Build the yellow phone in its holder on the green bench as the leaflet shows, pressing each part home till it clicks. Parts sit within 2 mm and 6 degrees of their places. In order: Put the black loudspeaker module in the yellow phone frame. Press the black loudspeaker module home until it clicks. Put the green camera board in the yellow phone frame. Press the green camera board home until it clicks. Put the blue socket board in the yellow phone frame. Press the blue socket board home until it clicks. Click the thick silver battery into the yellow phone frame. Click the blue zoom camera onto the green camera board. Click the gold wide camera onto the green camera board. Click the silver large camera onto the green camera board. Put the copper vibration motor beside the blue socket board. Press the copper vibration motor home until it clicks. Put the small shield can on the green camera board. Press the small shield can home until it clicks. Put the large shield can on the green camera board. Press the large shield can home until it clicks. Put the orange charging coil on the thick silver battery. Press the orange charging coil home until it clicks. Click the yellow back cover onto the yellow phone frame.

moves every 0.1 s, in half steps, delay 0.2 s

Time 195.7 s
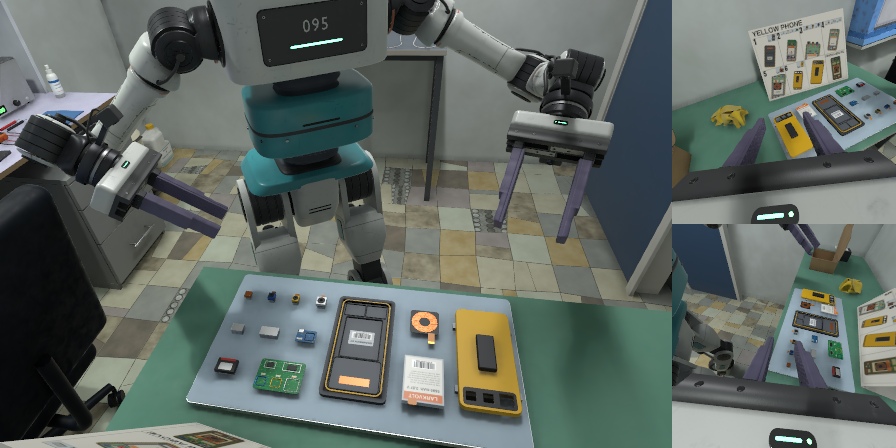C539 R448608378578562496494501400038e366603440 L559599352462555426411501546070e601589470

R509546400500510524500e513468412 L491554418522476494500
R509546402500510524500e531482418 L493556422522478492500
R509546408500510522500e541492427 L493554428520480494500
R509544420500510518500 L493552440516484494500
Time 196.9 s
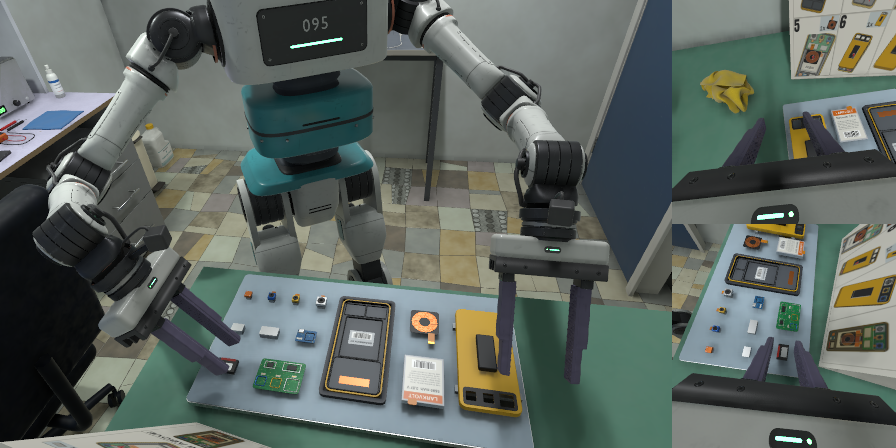C539 R452635339555583490482500402038e379598409 L556626321488577438402500519070e577585436

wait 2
R498506500
R498514500502502498492
R498516500
R500514500500500500488
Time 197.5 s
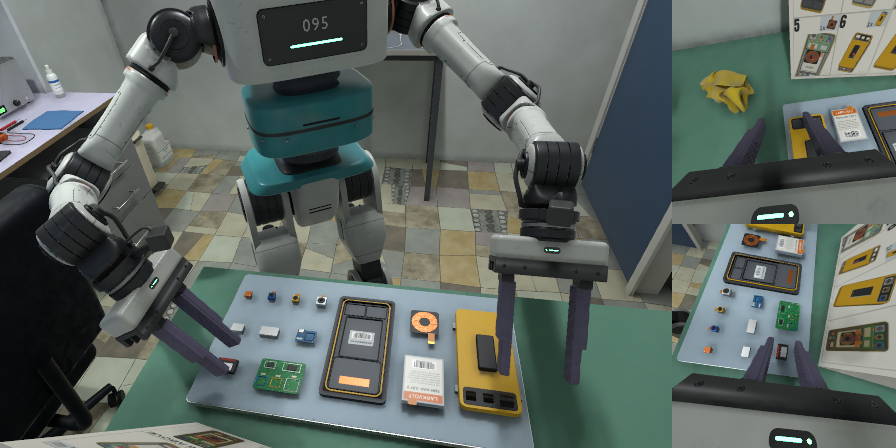C539 R452635339554583489482500402038e379598410 L556626321488577438402500519070e577585436

R500512500
R500508500
R500504500
hold
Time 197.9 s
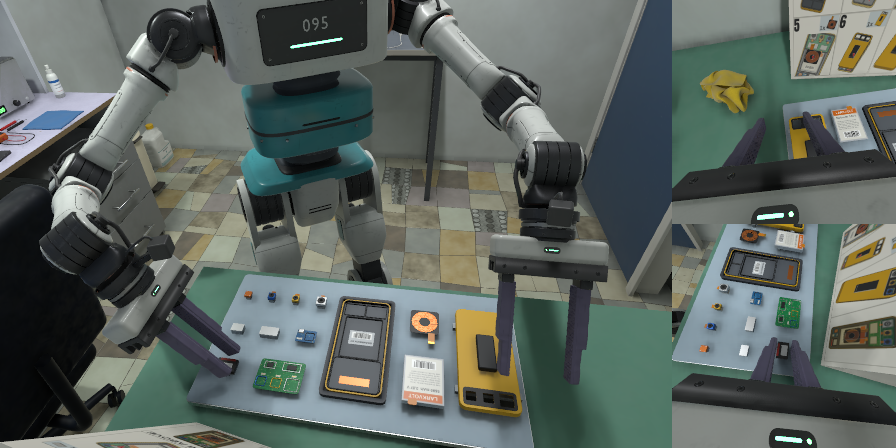C539 R452638339555583490481500402026e379599410 L556626321488577438402500519070e577585436

R500500500500500500496
hold
R500500500500500500496
hold
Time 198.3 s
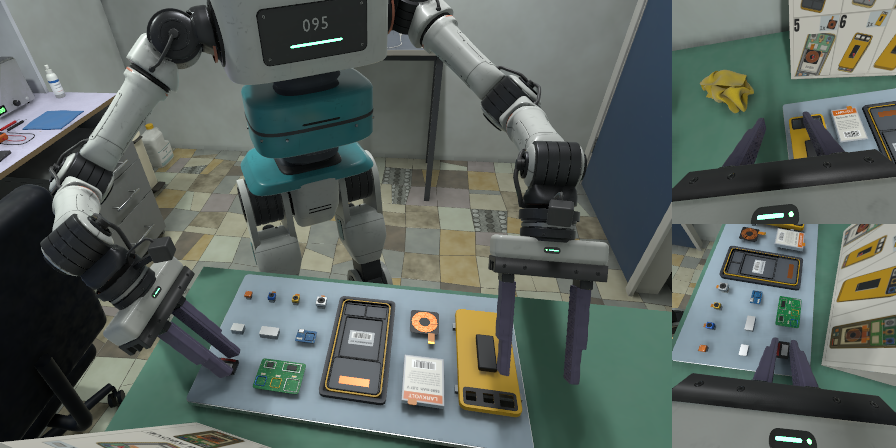C539 R452639339555583490481500402021e379599410 L556626321488577438402500519070e577585436

R500500500500500500496
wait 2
R502488500
R508476504
R526470514
R546470525e518508492
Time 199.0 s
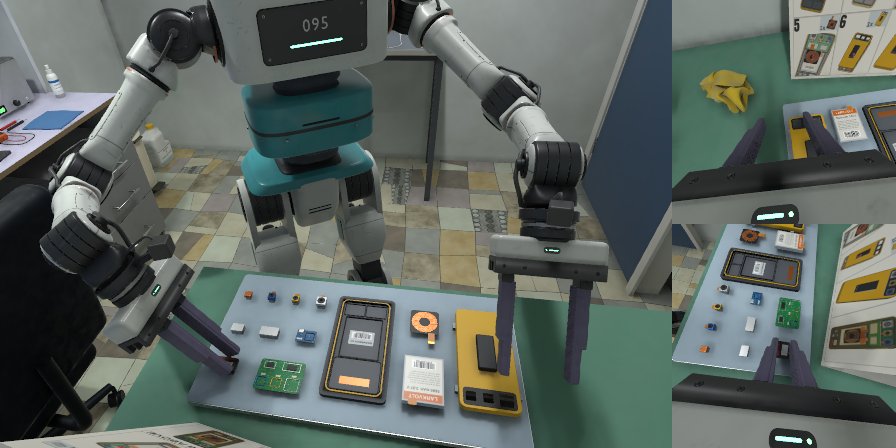C539 R453636339555583489481500402021e379598410 L556626321488577438402500519070e577585436

R568474535
R587480543
R593488549
R593494549
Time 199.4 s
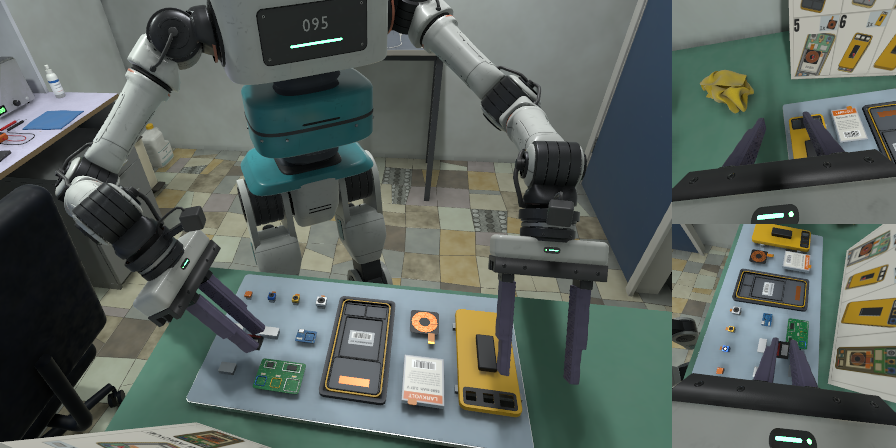C539 R470630348554583489481500402021e385601407 L556626321488577438402500519070e577585436

R593500549e554526489
R591506547e558528493
R581510541 L500500500
R566512535
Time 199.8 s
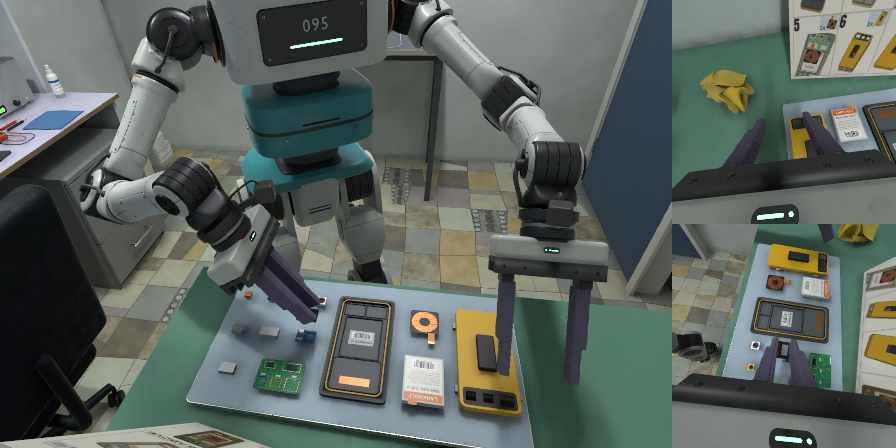C539 R488630357555583490481500402021e396606405 L556626321488577438402500519070e577585436

R552516527
R540518521
R524518514
R512516506
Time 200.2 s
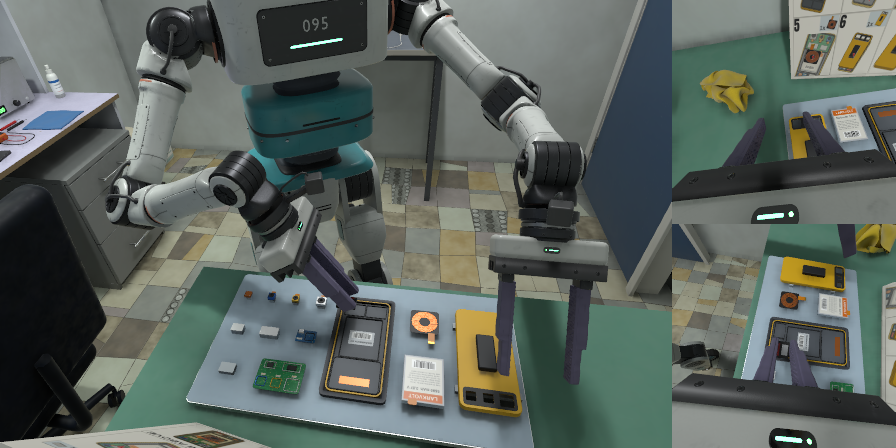C539 R500634364555583490481500402021e404609404 L556626321488577438402500519070e577585436

R504510502
hold
hold
hold
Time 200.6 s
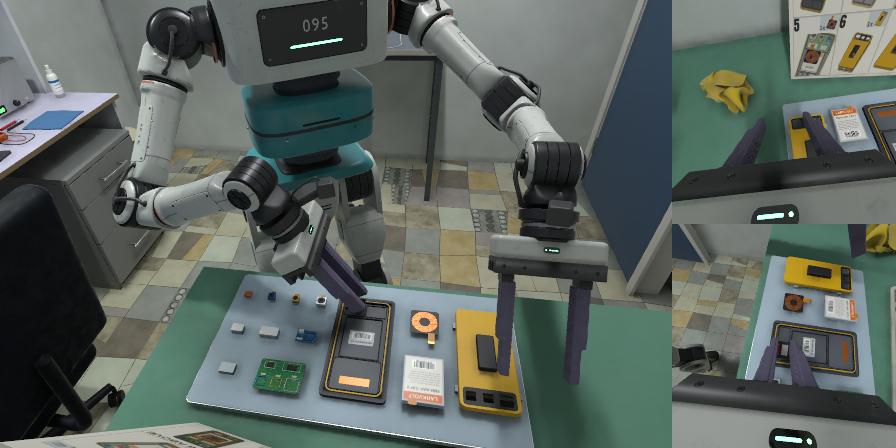C539 R502636365555583490481500402021e405610405 L556626321488577438402500519070e577585436

hold
R498508500500502500500
R498514500
R500514502
R500510500
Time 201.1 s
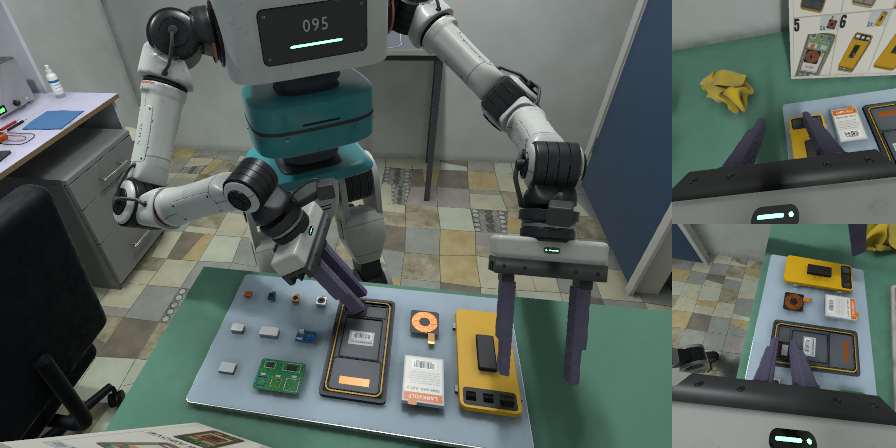C539 R502638365555583489480500402021e405610406 L556626321488577438402500519070e577585436

hold
R500502500500500500510
R500500500500500500506
hold
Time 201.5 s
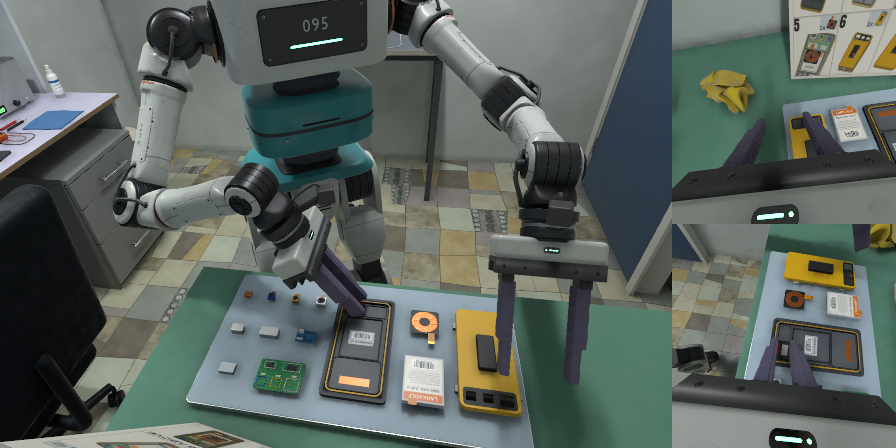C539 R502639365555583489480500402021e404611406 L556626321488577438402500519070e577585436

hold
hold
hold
hold
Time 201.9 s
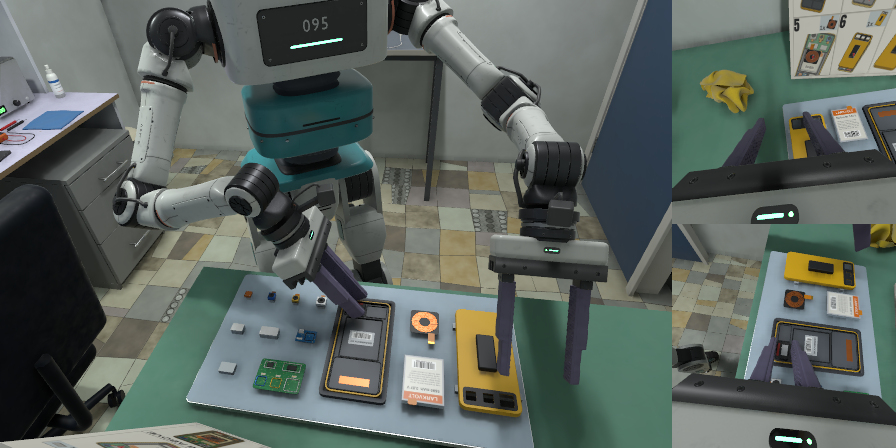C539 R502639365555583489480500402027e404611406 L556626321488577438402500519070e577585436

hold
R500496500
R500492500
R500492500
R502496500
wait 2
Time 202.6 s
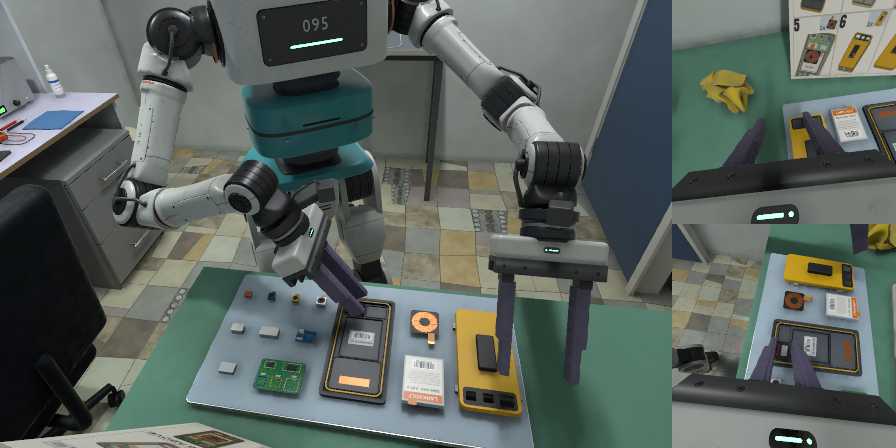C539 R502638365555583489480500402027e405610406 L556626321488577438402500519070e577585436

R500502500500500500473
hold
hold
hold
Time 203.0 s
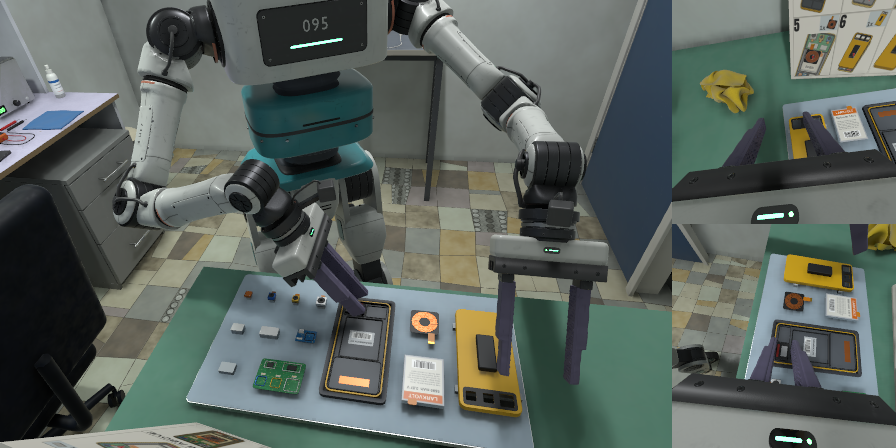C539 R502638365555583489480500402015e405610406 L556626321488577438402500519070e577585436

hold
R500506500
R500512500
R498514502
